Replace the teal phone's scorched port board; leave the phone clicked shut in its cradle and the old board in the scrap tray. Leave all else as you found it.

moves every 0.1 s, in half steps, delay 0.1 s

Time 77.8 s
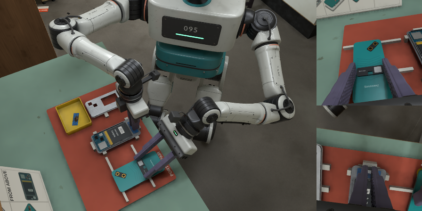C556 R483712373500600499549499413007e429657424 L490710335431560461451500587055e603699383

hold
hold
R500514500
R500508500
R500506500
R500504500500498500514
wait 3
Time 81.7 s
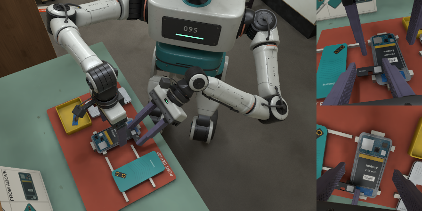C556 R468706365500600500445500584100e428647428 L483705363430560461451500587055e596700383

R500500500 L491514535
L496510514
hold
L500500500
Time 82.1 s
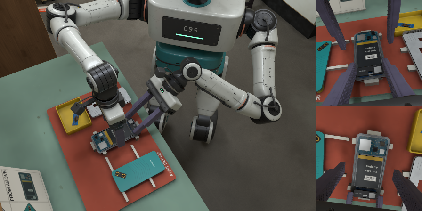C556 R468706365500600499451500587100e428647428 L481708372430560461451500587055e593702384

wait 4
L502498499
hold
hold
hold
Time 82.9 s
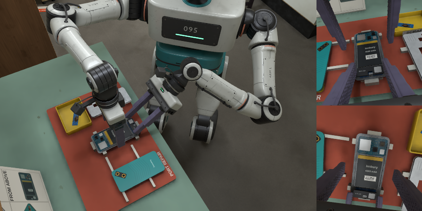C556 R468706365500600500451500587100e428647428 L481707372430560461451500587055e593701384

L499502503500498500500
L499504503500496500500
L500508500500496500500
L500510500
L500510500
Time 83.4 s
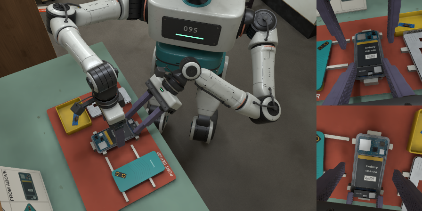C556 R468706365500600500451500587100e428647428 L481708372431560460449500586055e592702384

L501508502
hold
hold
L500510500
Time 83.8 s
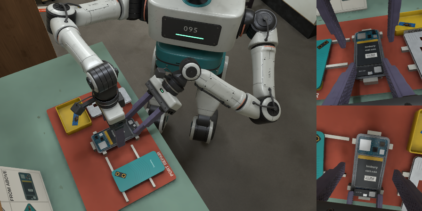C556 R468706365500600499451500587100e428647428 L481709372431560459449500586055e592703384

L500514500
L501518502
L501522502
L501524502
